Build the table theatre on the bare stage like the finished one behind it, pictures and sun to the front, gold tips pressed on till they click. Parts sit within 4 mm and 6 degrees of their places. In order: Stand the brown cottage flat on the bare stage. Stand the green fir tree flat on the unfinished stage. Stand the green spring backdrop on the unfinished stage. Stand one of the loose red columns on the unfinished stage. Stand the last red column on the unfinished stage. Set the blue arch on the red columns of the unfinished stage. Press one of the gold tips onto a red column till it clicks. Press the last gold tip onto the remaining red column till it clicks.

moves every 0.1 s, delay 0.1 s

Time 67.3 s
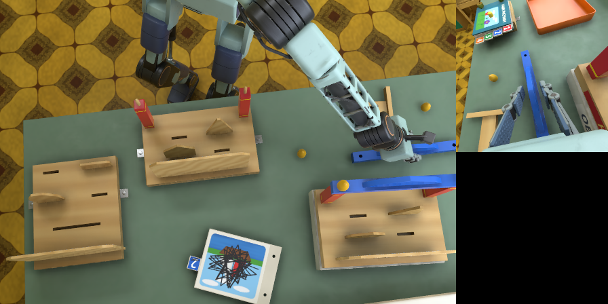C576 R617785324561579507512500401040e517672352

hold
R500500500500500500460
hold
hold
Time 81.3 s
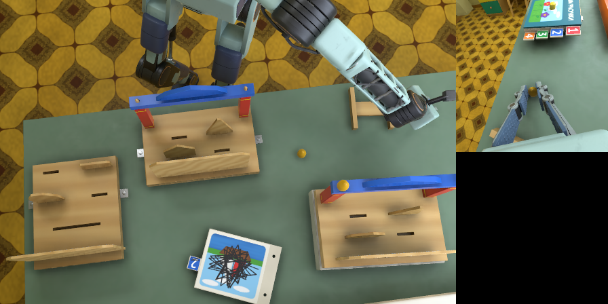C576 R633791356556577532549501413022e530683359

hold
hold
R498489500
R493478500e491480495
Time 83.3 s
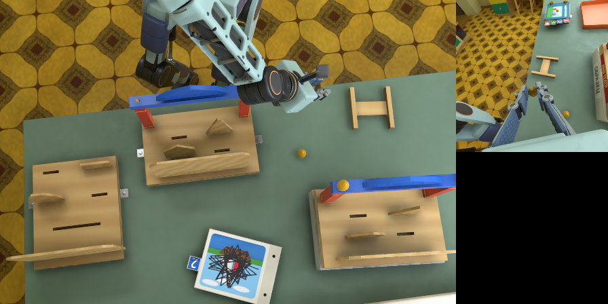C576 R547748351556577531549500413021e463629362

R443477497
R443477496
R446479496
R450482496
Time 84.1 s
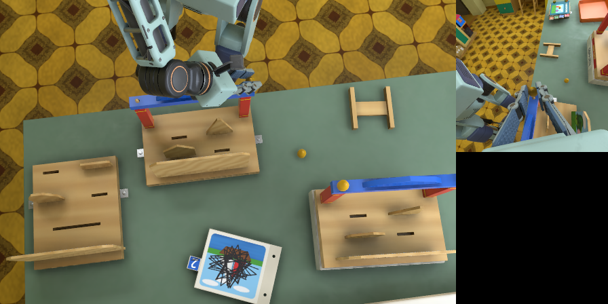C576 R507734349556577532550500413021e447617384

R496506499
R499504499
R500502500
hold
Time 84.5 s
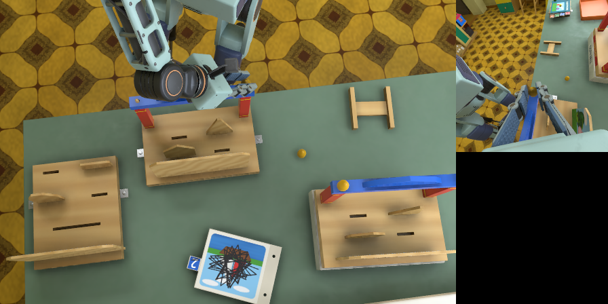C576 R505736349555577532550501413021e446618382

hold
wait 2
R500501500
R500503501
R500504501500501499500
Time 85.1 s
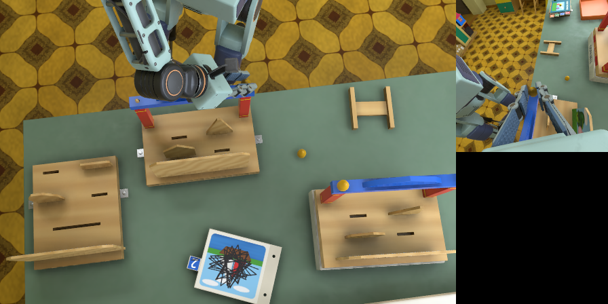C576 R505736349555577532550501413021e446618382

R500505501
R500505501
R501505501
R500505500
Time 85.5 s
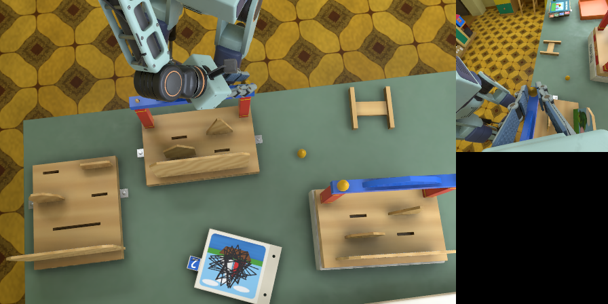C576 R505738350556576532549500413021e444619381

R500505500
R500505500
R500506500
R500506500
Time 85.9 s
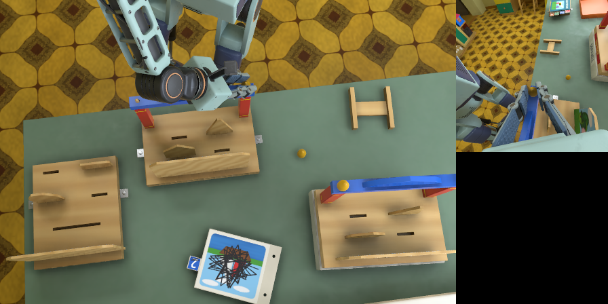C576 R506741350556576532549500413021e444621379

R500505500
R500504500
hold
hold
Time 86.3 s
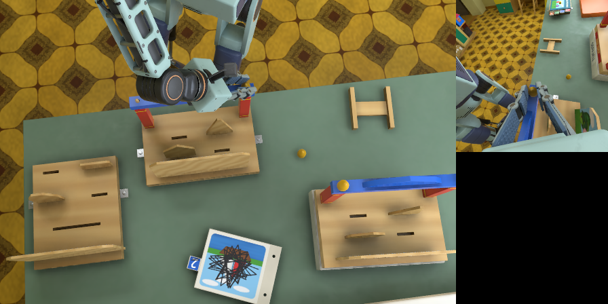C576 R506742350557576532549500413021e443621378

R500500500500500500520
R500499500
hold
R500499500
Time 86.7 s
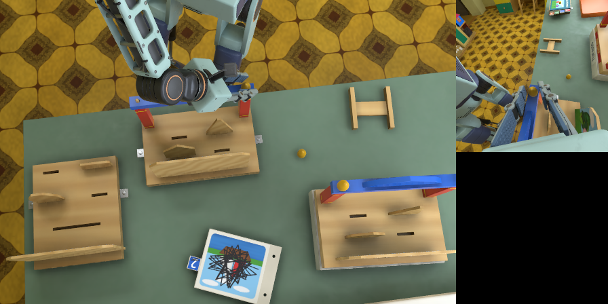C576 R506742350556576532549500413039e443621378

hold
hold
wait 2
R500489500e501495508
R501478499e504489515
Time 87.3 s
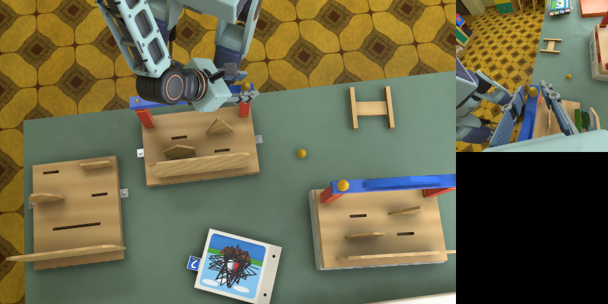C576 R506742350557576532549500413042e443621378

R507474496500503501500e510487517
R516476490500507502500
R530486480499513503500
R543497471498518505511
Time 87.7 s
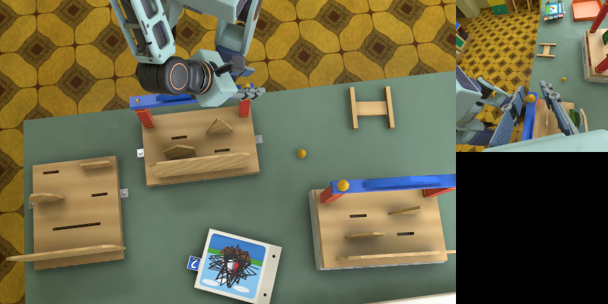C576 R510731346557578527542501409042e447616385

R549507467498521506500
R548516468498522506500
R543528471498522505500
R537541474499522505500
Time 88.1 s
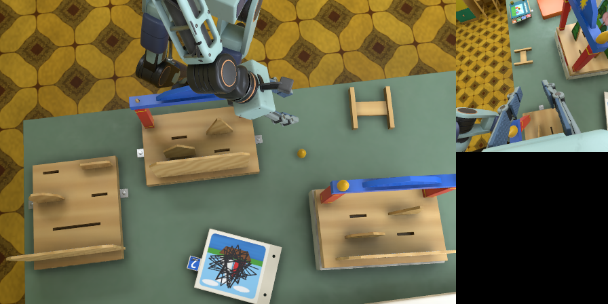C576 R531736333555583508512501401053e457616382

R526551481499520505500
R517556487499517505500
R509557492499514504500
R504554495500511503500
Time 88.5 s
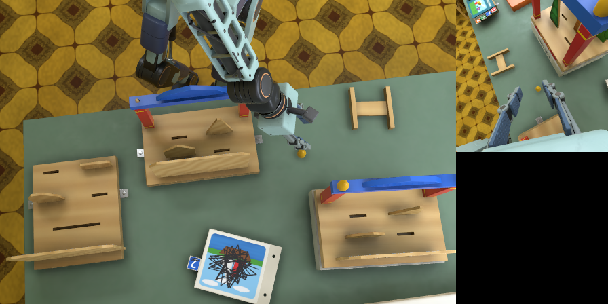C576 R542757325549587494485501401053e468625367

R500543498500508503500
R498530499499505502500
R498519500499503501500
R499512500
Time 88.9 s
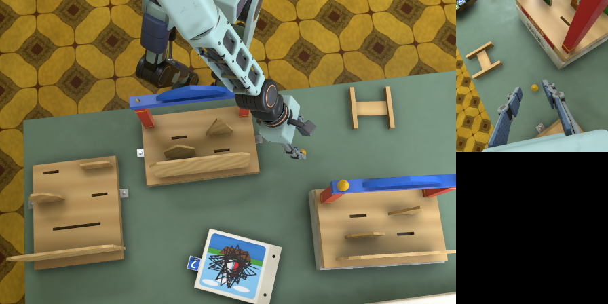C576 R542774324546588488475500403053e470637355

R500507500500501500500
R500504500
R500502500
hold
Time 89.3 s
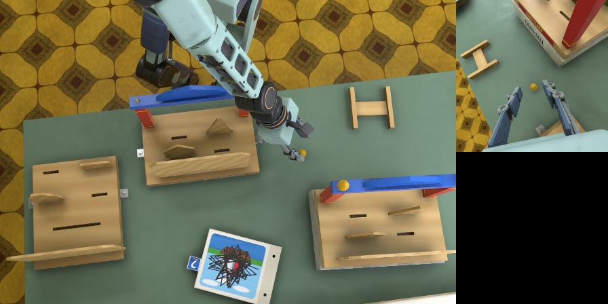C576 R542777324546588488473500404053e469640353

hold
hold
R503511500
R506521499
R507525498
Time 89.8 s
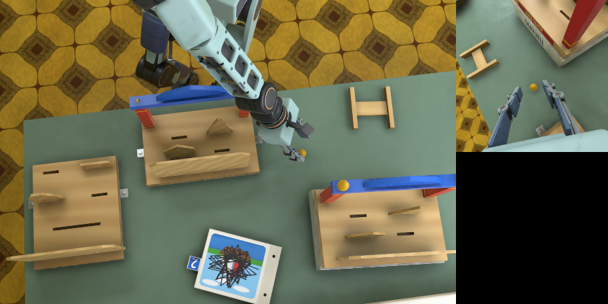C576 R543779324546588488473500404053e469642351

R506523498
R504518499
R503512499
R502507500
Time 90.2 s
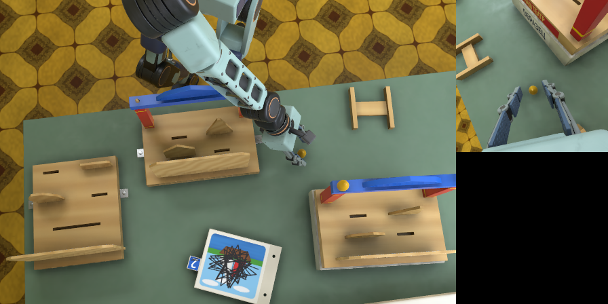C576 R546789323546588488474501404053e470652345

R501504500
hold
hold
R500500500500501501460
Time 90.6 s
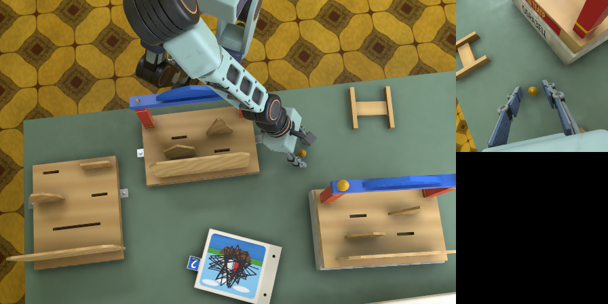C576 R546791323546588488473500404053e470654344

R500500500500501501460
R501500500500500500460
R500500500500500500460
R500500500500500500470
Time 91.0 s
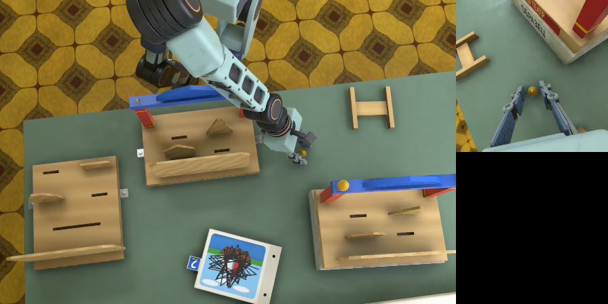C576 R546791323545588487473500404030e471654345

hold
hold
hold
R500490500
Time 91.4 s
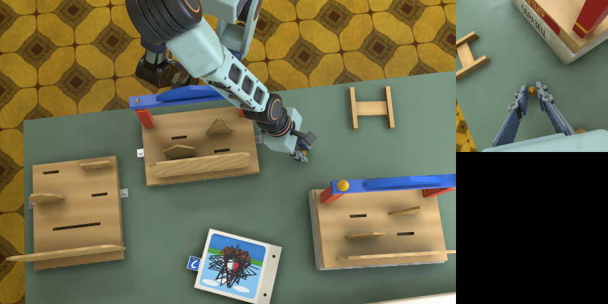C576 R546791323545588487473500404021e471654345

R499478500
R497464501
R494455501
R487449502
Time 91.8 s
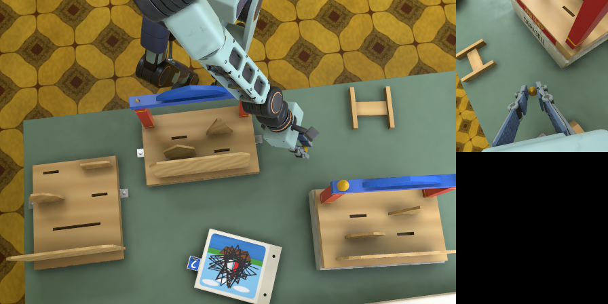C576 R545779323545588487473500404021e472645350

R479449504
R472450505e484459541
R467454506e480465541
R461459507e480470543
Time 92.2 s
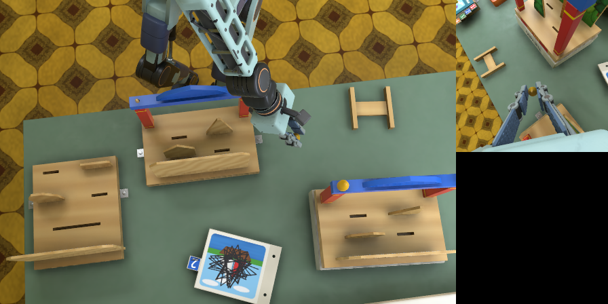C576 R535757325545588487473499404021e469625367

R457463508e482474543
R454468509e485478542
R450471509e489481540
R449475509e493485537
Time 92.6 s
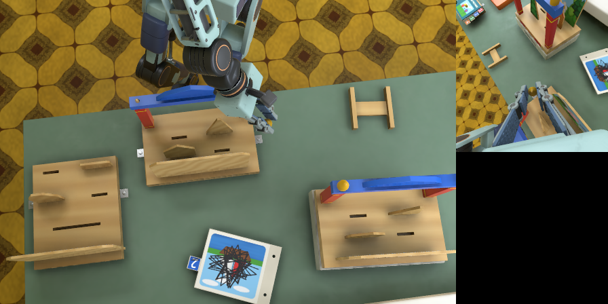C576 R516741329545588487473499404021e461613386

R448478509e496489533
R447480510e499492529
R446481510
R445483510
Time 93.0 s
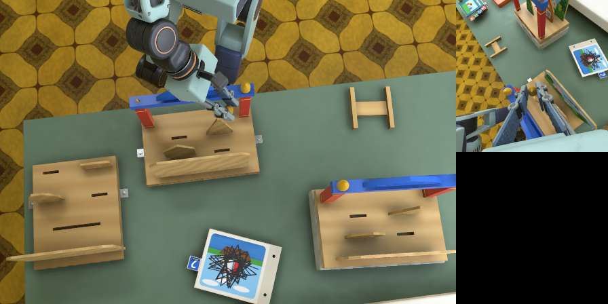C576 R493731333545588487473500404021e460607402

R444484510501500500500
R444486510
R443489510
R442494510
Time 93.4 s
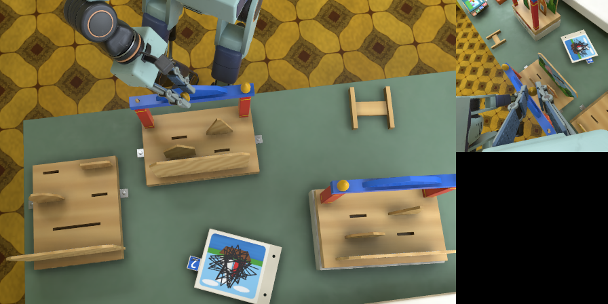C576 R466723338545588487473500404021e458605410

R445502510
R453512509
R464521507
R478523504
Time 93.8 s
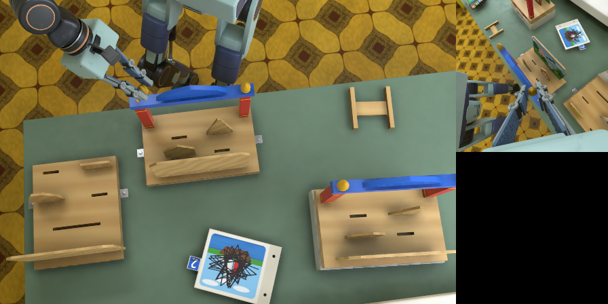C576 R447726342545588488473501404021e452607408

R489521501
R496515501
R499511501
R500506500
